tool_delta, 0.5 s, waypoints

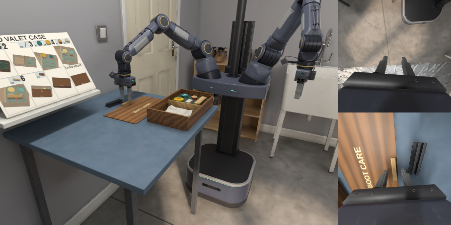R -236 403 1167, 0 100 0, -89 0 46, 38. L 590 309 956, 0 100 0, 60 0 80, 40. Base. Camera 451, 0 39 92, 100 -1 0

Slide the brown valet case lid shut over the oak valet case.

R499496527500500500462 L500500500500500500500 B500500500
